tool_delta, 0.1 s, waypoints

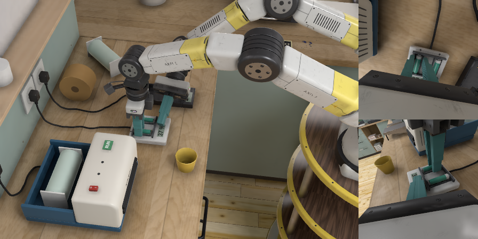R -38 1064 1061, -27 43 -86, -95 -1 30, 0. L -106 1063 1026, 0 100 0, 13 0 99, 23. Camera 1100, 1 71 71, 100 -2 0

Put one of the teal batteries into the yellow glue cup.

R492499502500497500501 L500500500500500500477
